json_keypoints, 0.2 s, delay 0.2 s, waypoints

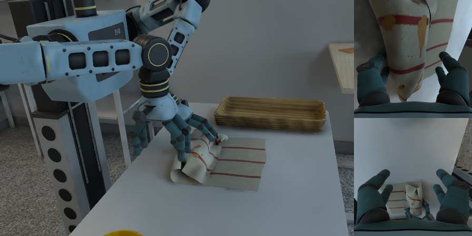R 382 -270 175, 0 0 -100, -100 1 0, 91, tips 19 -53 131, 19 54 131, -19 54 131, -19 -54 131. L 373 -3 50, 53 0 -85, 85 0 53, 103, tips 18 60 131, 19 -59 131, -19 -60 131, -19 59 131. Base. Camera 670 -853 530, -35 85 -40, 93 35 -9
{"right": {"points": [382.0, -269.9, 295.2, 437.3, -270.6, 175.1, 326.0, -269.0, 175.4], "thumb": [18.6, -53.5, 131.3], "index": [18.6, 54.0, 131.1], "middle": [-18.6, 53.6, 131.3], "ring": [-18.6, -53.7, 131.2]}, "left": {"points": [309.0, -3.0, 151.5, 425.0, -3.5, 82.8, 321.1, -2.9, 17.2], "thumb": [18.1, 59.8, 131.2], "index": [18.6, -59.4, 131.2], "middle": [-18.6, -59.6, 131.4], "ring": [-18.6, 59.3, 131.3]}, "base": [0.0, 0.0, 0.000]}

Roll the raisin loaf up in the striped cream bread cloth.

{"right": {"points": [380.5, -269.6, 294.4, 436.4, -270.9, 174.5, 324.9, -269.4, 174.4], "thumb": [18.6, -53.7, 131.2], "index": [18.6, 54.5, 130.9], "middle": [-18.6, 54.0, 131.2], "ring": [-18.6, -54.1, 131.1]}, "left": {"points": [341.4, -1.4, 182.0, 456.8, -2.2, 112.4, 352.5, -1.8, 47.7], "thumb": [18.2, 59.5, 131.1], "index": [18.6, -59.7, 131.2], "middle": [-18.6, -59.9, 131.4], "ring": [-18.6, 59.7, 131.2]}, "base": [0.1, -0.1, 0.000]}
